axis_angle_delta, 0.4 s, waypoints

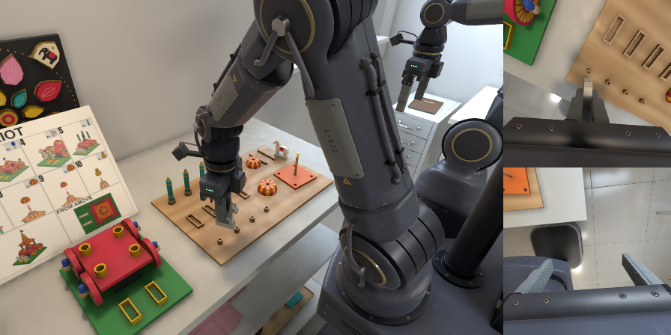R 251 -319 263, 0 0 -100, 0 -100 0, 110. L 385 243 115, -1 -1 -100, 43 -90 1, 11. Base. Camera -23 580 600, 57 -59 -57, -71 -71 3

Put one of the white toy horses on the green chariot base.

right position: 0.0 0.0 0.0; rotation: -0.97 0.23 0.01 0.1
left position: -0.1 15.0 -0.6; rotation: 0.01 -0.01 -1.00 24.3; gripper: 0.0
base: 0.0 0.0 0.0
